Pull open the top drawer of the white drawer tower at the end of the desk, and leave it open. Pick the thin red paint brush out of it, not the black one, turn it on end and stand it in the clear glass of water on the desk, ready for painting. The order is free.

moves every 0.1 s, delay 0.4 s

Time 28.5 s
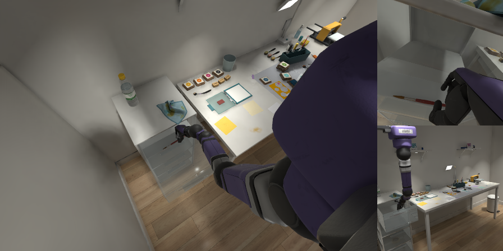C558 R479731375470594482466507594010t517527604i517568605m506537587r491531578l481532571e534645290 E378558

R499504500r500501501
R499508500500500499500
R499515501500499499500
R500521500
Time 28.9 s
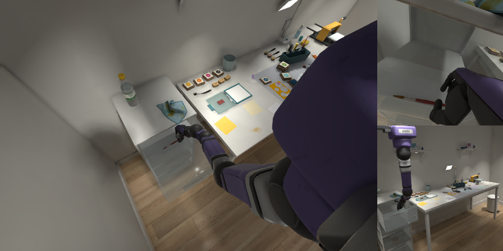C558 R479731375470594482466507594007t517528603i518564604m506536586r492531577l482532569e533645291 E378558

R500520501
R500517500
R500512500
R500509500
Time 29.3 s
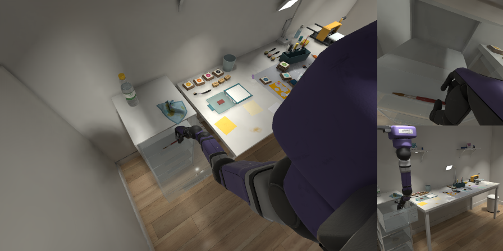C558 R479736375471594482465507593008t517528604i518567605m506536587r491532578l482533570e532644293 E378558

R500506499
R500502501
hold
R500501500
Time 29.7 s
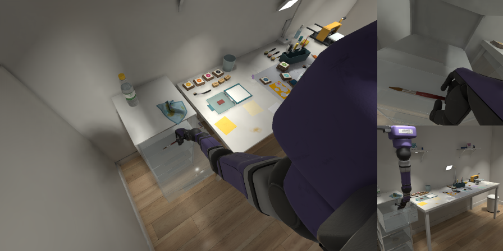C558 R479743375470594482465507593008t517528604i518567605m506536587r491532578l482533570e530641301 E378558

Ri499500501
hold
hold
R500502499
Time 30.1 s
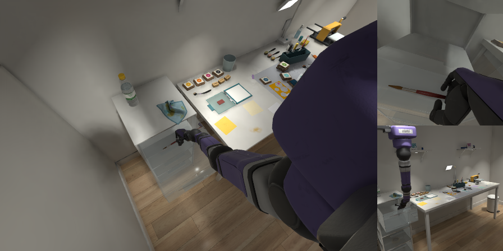C558 R479744375470594482465507594008t517528604i518567604m506536587r491532578l482533570e529639303 E378558

R500503499i499502501
hold
Ri499503502
hold
Ri499504503
